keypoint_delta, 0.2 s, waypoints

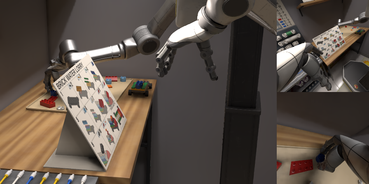R -382 549 1764, 0 100 0, -73 0 69, 39, tips 14 24 134, 26 78 135, 6 79 135, -11 44 71. L 128 233 929, 15 94 30, 90 0 -44, 104, tips 9 10 133, 25 -112 135, 6 -113 135, -11 -113 131. Base. Camera 578, 1 30 95, 100 -2 0

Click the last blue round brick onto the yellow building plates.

R500502499495499505503499497t500503500i500496500m500496500r500500500 L500500500i500500500 B500500500
